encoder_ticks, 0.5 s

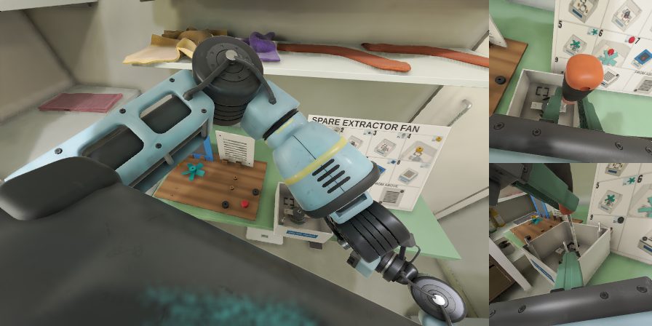R joints 3 24 -6 123 -102 53 -53, 388 -125 950, 47 84 -25, 87 -49 0, 0. L joints 118 -11 -114 104 -120 89 -50, 424 -75 1022, 71 13 -69, 18 -98 0, 26. Torso joints 495. Base. Camera 115 32 1418, 61 27 -74, 41 -91 0
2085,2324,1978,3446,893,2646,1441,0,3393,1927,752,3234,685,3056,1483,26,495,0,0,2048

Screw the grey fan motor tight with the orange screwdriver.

2087,2325,1975,3443,887,2650,1446,0,3375,1917,731,3223,667,3050,1494,0,495,0,0,2048
